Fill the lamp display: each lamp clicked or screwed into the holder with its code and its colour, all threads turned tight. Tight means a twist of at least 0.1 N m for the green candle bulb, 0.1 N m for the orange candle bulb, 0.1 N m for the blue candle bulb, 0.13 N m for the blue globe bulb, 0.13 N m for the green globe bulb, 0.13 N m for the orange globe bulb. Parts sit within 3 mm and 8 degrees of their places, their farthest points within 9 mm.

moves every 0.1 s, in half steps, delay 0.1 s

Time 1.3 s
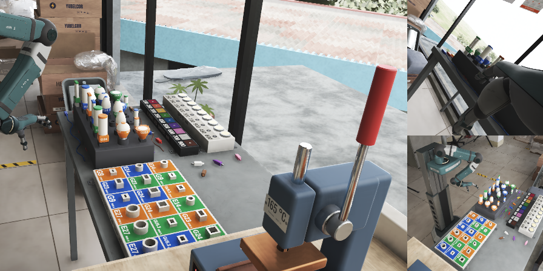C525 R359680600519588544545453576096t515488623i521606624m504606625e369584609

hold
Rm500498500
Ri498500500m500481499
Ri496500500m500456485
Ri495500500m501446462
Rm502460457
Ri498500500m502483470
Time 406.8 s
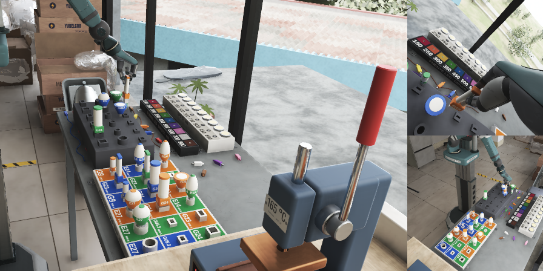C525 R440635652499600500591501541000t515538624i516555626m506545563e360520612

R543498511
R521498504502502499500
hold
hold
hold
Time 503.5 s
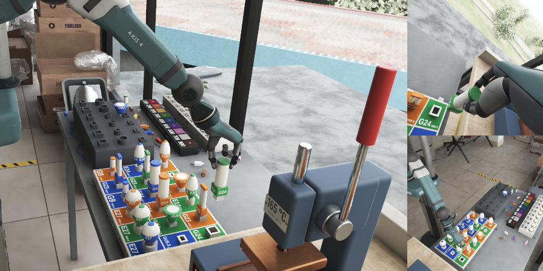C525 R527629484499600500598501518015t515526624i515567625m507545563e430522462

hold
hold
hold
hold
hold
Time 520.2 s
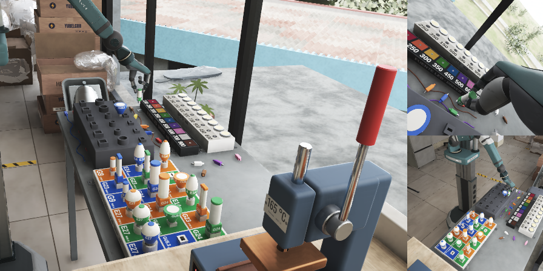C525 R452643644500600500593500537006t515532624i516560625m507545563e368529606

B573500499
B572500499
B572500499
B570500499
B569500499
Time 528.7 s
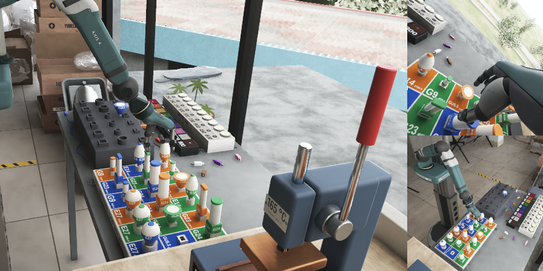C525 R481651542501600500596499528042t515507625i515585626m506543574e406526517

hold
B498500500
B493500500
B484500500
B475500500
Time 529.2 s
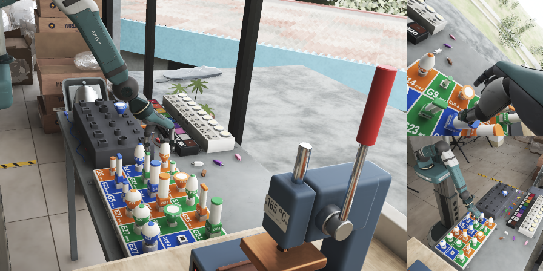C525 R480651545501600500596499528042t515507625i515585626m506543574e405526520

B467500500
B460500500
B453500500
B447500499
B442500499
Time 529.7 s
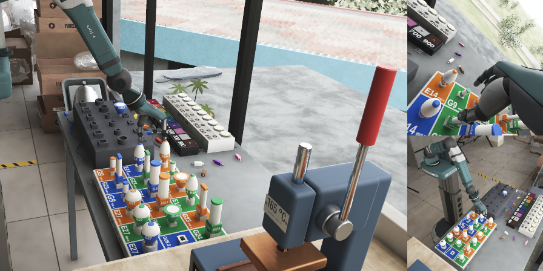C525 R471651565501600500596499528042t515507625i515585626m506543574e396526540

B437500499
B434500500
B431500500
B429500500
B429500499
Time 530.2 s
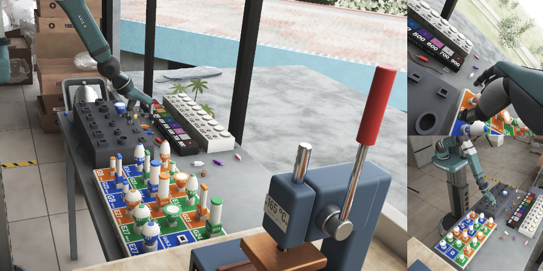C525 R456651598501600500596499528042t515507625i515585626m506543574e381526573

B430500499
B431500499
B433500500
B437500500
B442500500
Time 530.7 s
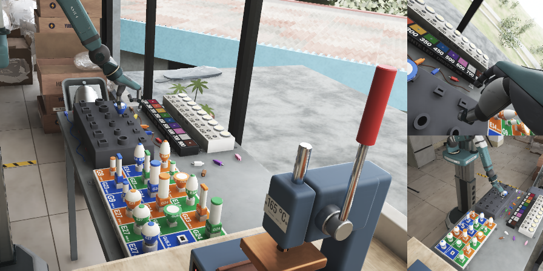C525 R440651632501600500596499527042t515507625i515585626m506543574e365526606

B447500500
B453500500
B460500499
B468500499
B476500500
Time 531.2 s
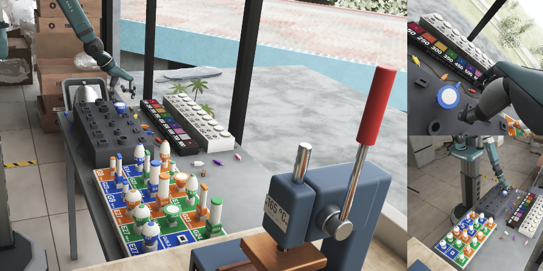C525 R430651653501600500596499527042t515507625i515585626m506543574e355526628

B484500500
B492500500
hold
hold
hold
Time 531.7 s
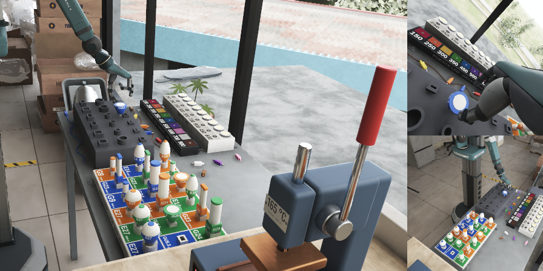C525 R429651657501600500596499527042t515507625i515585626m506543574e354526632

hold
R497514502
R495532503
R497544502
R498546501
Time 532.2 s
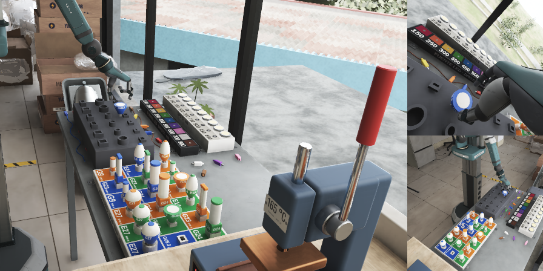C525 R428657657501600500596499527042t515507625i515585626m506543574e355530633

R498538501
R498524501500500500500
R498512501
hold
hold
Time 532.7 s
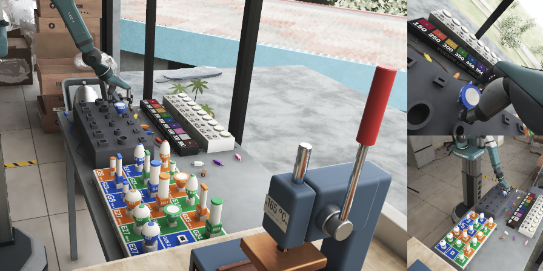C525 R428663658500600500596500527042t515507625i515585626m506543574e357535633

R499498498
hold
R501498497498500501500
R501498497
R501498497
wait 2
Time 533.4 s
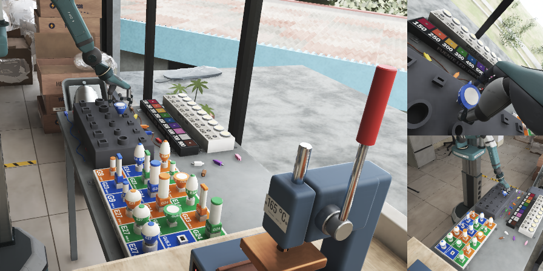C525 R428662657500600500596500528042t515507625i515585626m506543574e357534633

R500500500
Rt500503500i500496500
hold
Ri500496500
Rt500502500i500495500
Rt500503500i500495500
Ri500495500
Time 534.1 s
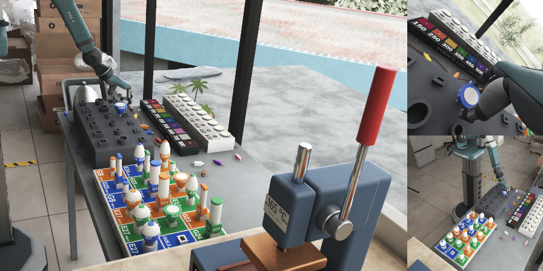C525 R428663657500600500596500528035t515511625i516578626m506543574e357535633

Rt500503500i500495500
Rt500501500i500498500
Rt500507499i500493499m500500499
Rt501513499i501488498m500500497
R500498500t501514498i501486497
R500490500t501516498i502484497m500500497
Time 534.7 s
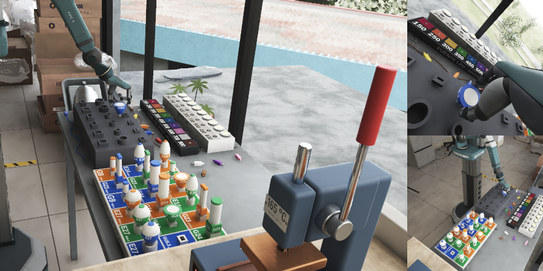C525 R428663657500600500596500528032t515513625i515575625m506543572e357534633

R498478501m500500497
R497460499m500500497
R496444500i501485497m500500497
R490432503500500500500
R480430509500498500500m500500497
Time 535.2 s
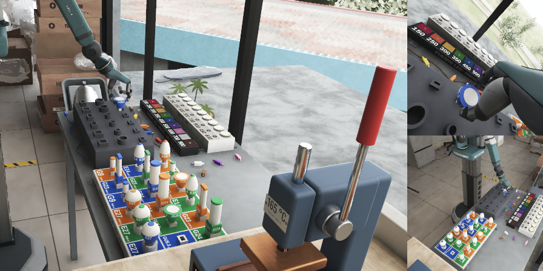C525 R428653657500600500596500528031t515513625i515575625m506544567e353525632

R468442513500496500500
R460458518500494500500m500500497
R461476517
R469490515501496502500
R483498507m500501499
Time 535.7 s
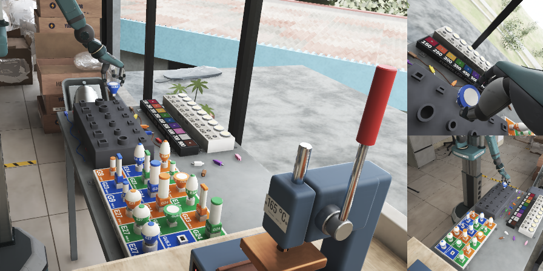C525 R419641661500600500595500531031t515513625i515575625m506544564e346515633

hold
hold
hold
B501500500
B505500500
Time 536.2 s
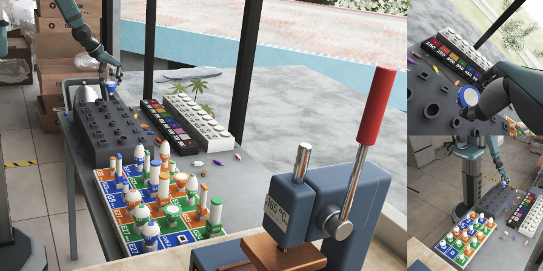C525 R417641661500600500595500532032t515513625i515575625m506545563e346514633

R500500500 B511500500
B517500500
B522500500
B528500500
B533500501
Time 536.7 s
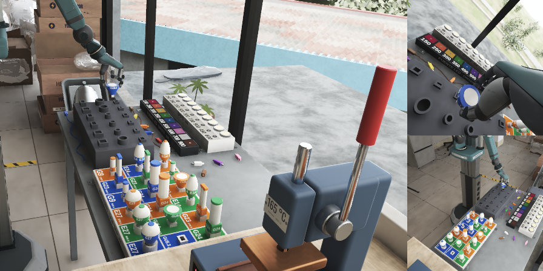C525 R422641652500600500595500532032t515513625i515575625m506545563e350514624

B538500501
B543500501
B547500500
B552500500
B556500500
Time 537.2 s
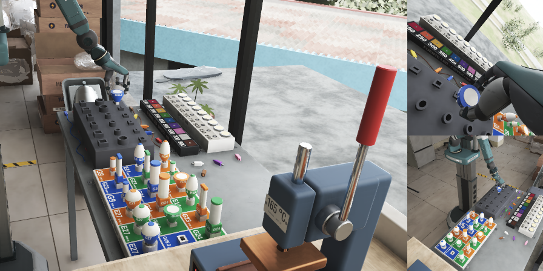C525 R431641631500600500595500532032t515513625i515575625m506545563e360514603

B559500501
B563500501
B566500501
B568500501
B570500501
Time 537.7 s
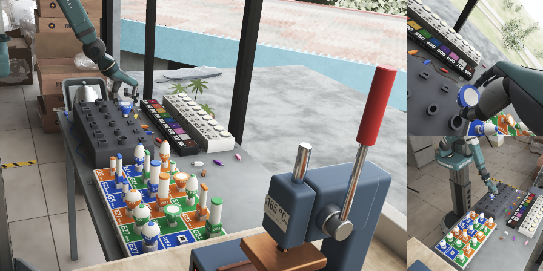C525 R446641600500600500595500532032t515513625i515575625m506545563e374514572

B572500501
B574500501
B574500501
B574500501
B574500501
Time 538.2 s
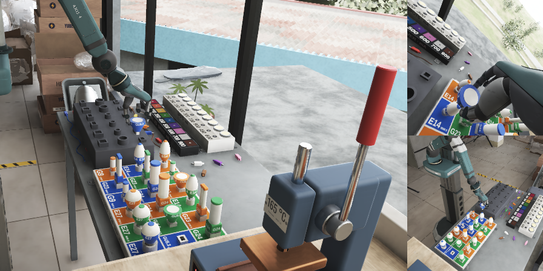C525 R462641564500600500595500532032t515513625i515575625m506545563e391514536

B574500501
B573500501
B572500500
B570500500
B568500501
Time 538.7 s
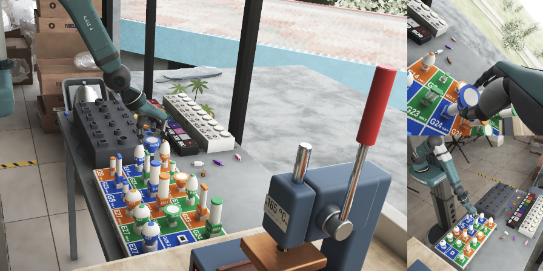C525 R479641529500600500595500533032t515513625i515575625m506545563e407514500

B565500501
B562500501
Rt500516498 B559500501
B555500501
B551500500
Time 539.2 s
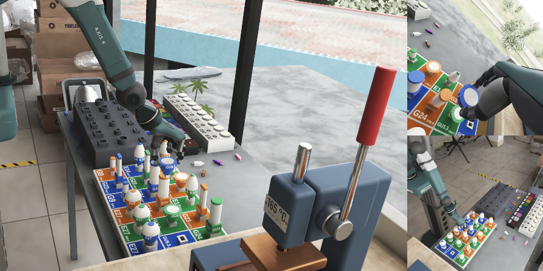C525 R493641500500600500594500533032t515513624i515575625m506545563e421514471

B547500500
B542500500
B537500501
B532500500
B527500500
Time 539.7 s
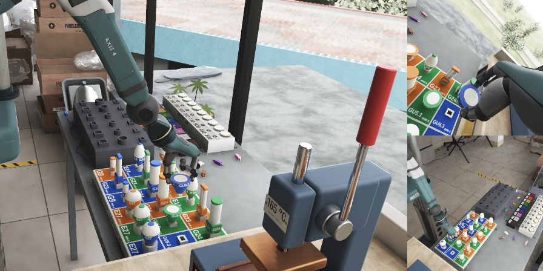C525 R502641480500600500594500533032t514513624i515575625m506545563e431514451

B521500500
B515500500
B510500500
hold
hold
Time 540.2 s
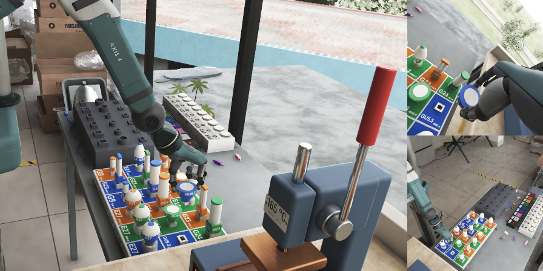C525 R505641473500600500594500533032t514513624i515575625m506545563e434514444

hold
R498518505
R499538507500498500500
R502562512
R503580517500496500500
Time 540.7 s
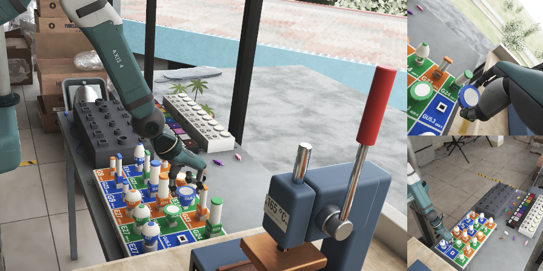C525 R505649475500600500594500534032t514513624i515575625m506545563e437520446

R501584513
R498576505
R498562501
R500552500
R500536500
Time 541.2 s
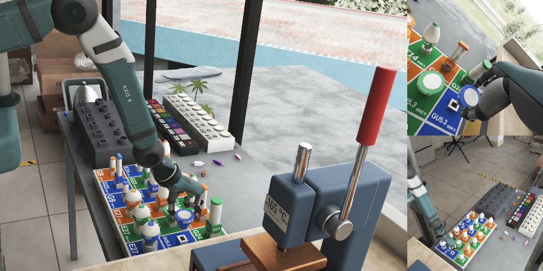C525 R505668477500600500594500535032t514513624i515575625m506545563e444536450

R499522498
R499510498
hold
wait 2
R500502500
R500506500
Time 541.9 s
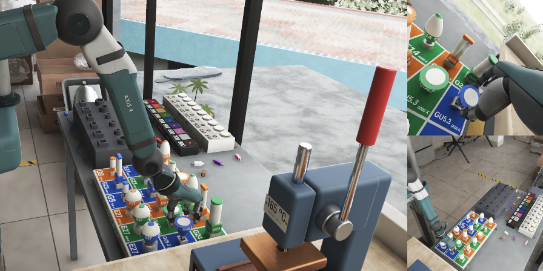C525 R505671477500600500594500535032t514513624i515575625m506545563e445539450

R499508498
R499508498t502516498
R500510500
R500510500
R500510500
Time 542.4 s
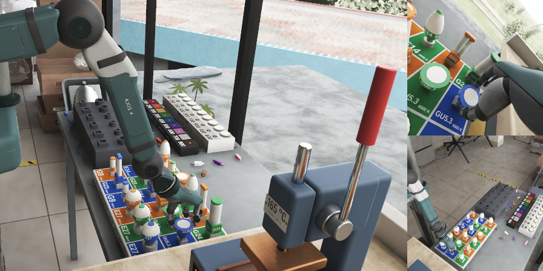C525 R506674477500600500594500535032t515513624i515575625m506545563e446541450

R499510498
R499508498
hold
hold
R498512501t503526495i503475494m500500501
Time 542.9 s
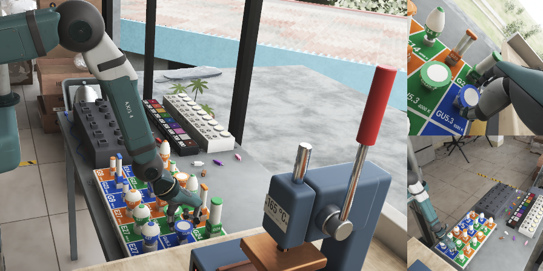C525 R506675477500600500594500535032t515513624i515575625m506545563e446542450

R498516501t504539489i505463487
R500520500t504541487i505462485
R498522501t504542487i505461485
R498522501m500501499
hold
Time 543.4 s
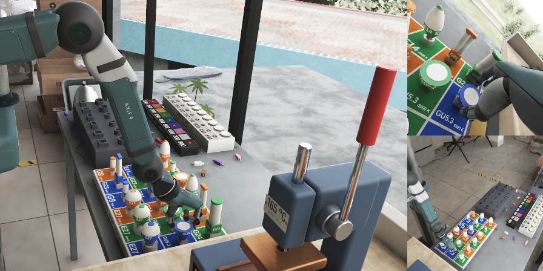C525 R506675476500600500594500535031t516514624i518574625m506545563e446543450

hold
R497508504
R497496504
R497494504
hold
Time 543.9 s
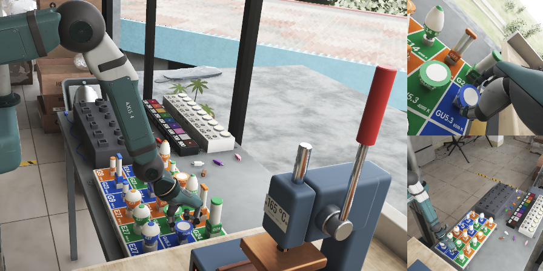C525 R506675476500600500594500535031t515514624i518574625m506546563e446542450

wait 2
Rt501522496i500478495
R497498504t500499500i500499500
R497496504t500498500i500502500
R499492503t500496500i501504500
R498474501t501491499i501510500m500499503
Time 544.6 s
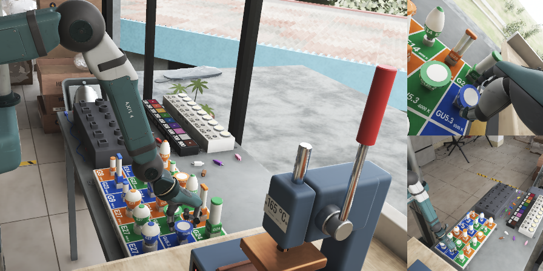C525 R506674477500600500594500535035t515512624i518577626m506546563e446541450

R498454501t500483499i499518500m500499506
R498428501t500489500i498514500
R497408499t500496500i498507499m500500506
R496398497i498501499m500499505
R490404494m500499505
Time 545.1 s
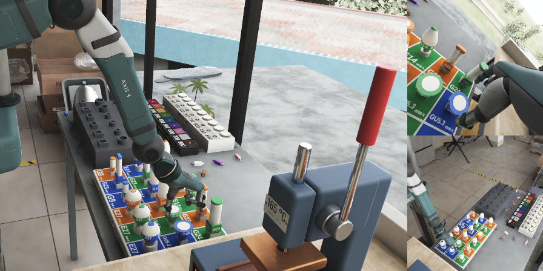C525 R505657477500600500594500535056t515498624i516594625m506544570e439524448

R467422486t500501500
R441440476
R422452470
R413460466
R410464466
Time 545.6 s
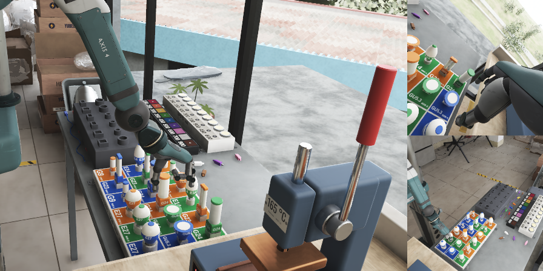C525 R492638471500600500594500535054t515499624i515594625m506543574e427506443

R413464464
R422468468
R435474474
R454482482
R468488488
